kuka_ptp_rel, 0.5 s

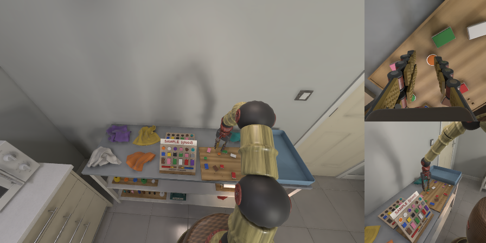R joints 23 25 36 79 1 39 30, 595 -240 878, 0 0 -100, -81 -59 -1, 31. Torso joints 246. Base. Camera 59 170 1743, 70 -16 -69, -22 -98 0

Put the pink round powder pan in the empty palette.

PTP_REL {A1 10.88, A2 -4.48, A3 2.41, A4 5.60, A5 -0.03, A6 -3.51, A7 -10.85}
